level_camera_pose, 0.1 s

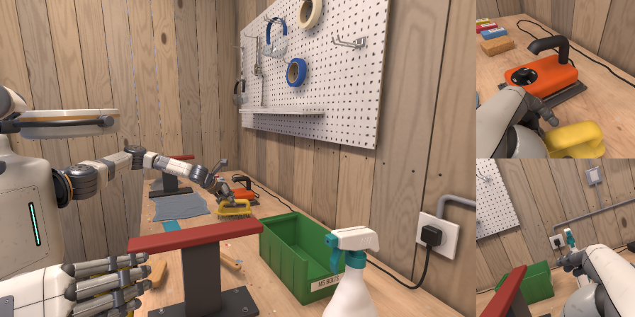R -186 216 295, 28 41 87, 93 -35 -14, 96, tips 15 -12 123, 21 106 124, 4 106 125, -13 107 122, -28 104 102. L -25 385 991, 60 80 1, 3 -1 -100, 26, tips 15 -19 125, 15 -76 126, 6 -44 74, -10 -40 66, -22 -39 60. Camera 1342, 0 20 98, 100 2 0
R454554324528541587593465486096t500500500i500500500m500500500r500500500l500500500 L494596498560580501503499400026t500500500i500500500m500500500r500500500l500500500

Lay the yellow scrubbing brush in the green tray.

L494596498560580501503499400017t500488500i500512500
